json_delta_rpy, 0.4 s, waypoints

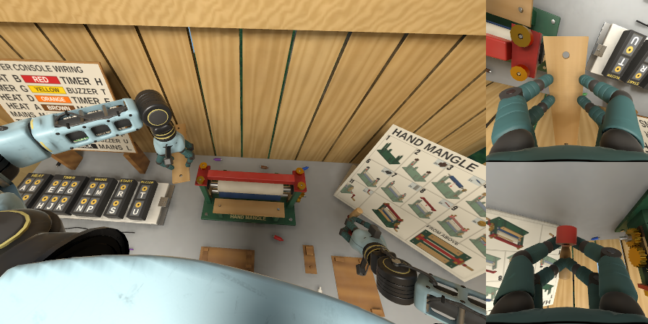R 360 -299 931, 72 0 -70, 0 100 0, 9, tips 19 -13 129, 19 12 129, -19 2 128, -19 -7 127. L 396 308 1038, -1 2 -100, -45 89 2, 35, tips 19 24 129, 19 -27 130, -19 -27 130, -19 24 129. Base. Camera 119 17 1548, 53 13 -84, 24 -97 0

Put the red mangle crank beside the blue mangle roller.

{"right": {"position": {"x": -0.2, "y": 0.2, "z": 0.2}, "rotation": {"roll": 0.0, "pitch": -0.5, "yaw": 0.5}, "grip": 0.00, "thumb": {"thumb_x": -0.1, "thumb_y": 29.9, "thumb_z": -19.0}, "index": {"index_x": 0.0, "index_y": -41.0, "index_z": -34.0}, "middle": {"middle_x": 0.0, "middle_y": -37.0, "middle_z": -37.0}, "ring": {"ring_x": 0.0, "ring_y": 36.0, "ring_z": -31.0}}, "left": {"position": {"x": 54.7, "y": -105.6, "z": 37.3}, "rotation": {"roll": 1.3, "pitch": 0.8, "yaw": 26.5}, "grip": 0.18, "thumb": {"thumb_x": 0.0, "thumb_y": -24.3, "thumb_z": -10.1}, "index": {"index_x": 0.0, "index_y": 41.9, "index_z": -22.0}, "middle": {"middle_x": 0.0, "middle_y": 42.3, "middle_z": -23.0}, "ring": {"ring_x": 0.0, "ring_y": -40.5, "ring_z": -22.7}}, "base": {"forward": -0.4, "left": 0.2, "turn_left": 0.0}}
